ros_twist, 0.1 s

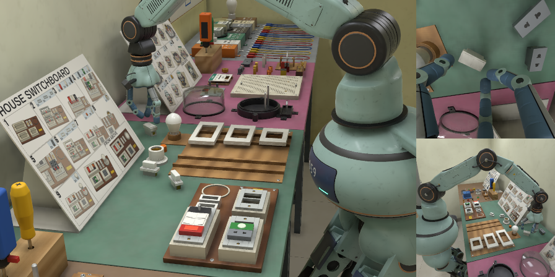R 423 -445 53, 1 0 -100, 42 -91 1, 38, tips 0 -60 147, 9 5 146, -9 5 147. Base. Camera 548 1079 611, -18 -90 -39, -98 21 -3

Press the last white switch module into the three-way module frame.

twist: {linear: {x: -0.001, y: 0.001, z: -0.008}, angular: {x: 0.00, y: 0.00, z: 0.00}}
gripper: {position: 0.037}
thumb: {thumb_x: 0.000, thumb_y: 0.000, thumb_z: 0.000}
index: {index_x: 0.000, index_y: 0.000, index_z: 0.000}
middle: {middle_x: 0.000, middle_y: 0.000, middle_z: 0.000}
cmd_vel: {linear: {x: 0.000, y: 0.000}, angular: {z: 0.00}}
